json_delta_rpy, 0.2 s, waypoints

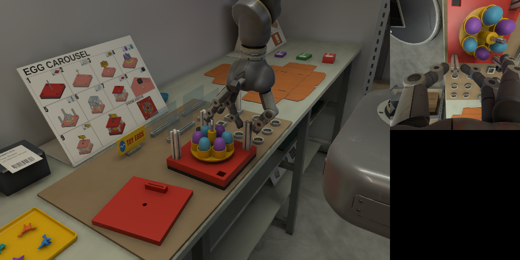R 432 -169 917, 4 -1 -100, 100 2 4, 25, tips 0 -25 176, 30 104 172, 0 23 178, -30 103 173. Base. Camera 87 510 1314, 53 -70 -48, -81 -59 -4

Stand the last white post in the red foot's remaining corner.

{"arm": {"position": {"x": 0.1, "y": -0.1, "z": 0.1}, "grip": 0.17, "thumb": {"thumb_x": 0.0, "thumb_y": -0.3, "thumb_z": -0.2}, "index": {"index_x": 0.0, "index_y": 16.0, "index_z": -11.0}, "middle": {"middle_x": 0.0, "middle_y": 1.4, "middle_z": 0.2}, "ring": {"ring_x": 0.0, "ring_y": 18.0, "ring_z": -13.0}}}
